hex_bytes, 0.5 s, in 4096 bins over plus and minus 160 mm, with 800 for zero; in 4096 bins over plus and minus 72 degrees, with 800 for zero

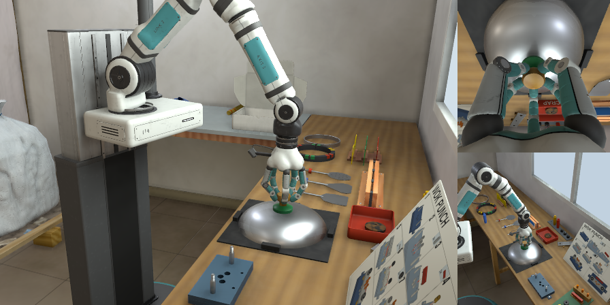R 161 484 1106, 0 100 0, 97 0 25, 35, tips 0 -26 145, 24 -9 145, 15 21 146, -15 20 145, -24 -8 145. Base. Camera 578, 0 31 95, 100 -1 0

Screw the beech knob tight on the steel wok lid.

800800800808806E3BDFE800800800800800800800800800800800800800800800800800800
